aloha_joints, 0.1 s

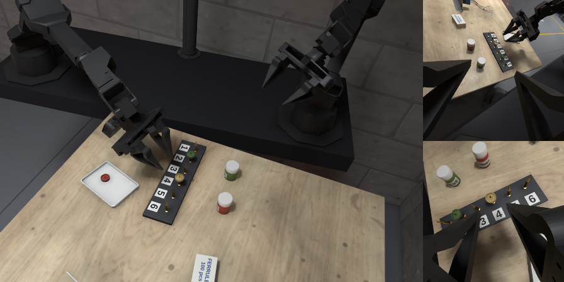R joints 55 45 53 17 45 153, 415 104 78, 17 61 -77, 96 -28 -1, 40. L joints 18 -58 146 30 45 149, 252 330 211, 58 -57 -59, -64 -76 10, 66. Camera 900 281 680, -69 -10 -72, -22 97 8
[0.316, -1.008, 2.546, 0.531, 0.785, 2.595, 1.00, 0.954, 0.788, 0.930, 0.305, 0.785, 2.670, 0.61]

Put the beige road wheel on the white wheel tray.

[0.316, -1.008, 2.546, 0.531, 0.785, 2.595, 1.00, 0.955, 0.805, 0.906, 0.293, 0.791, 2.686, 0.61]
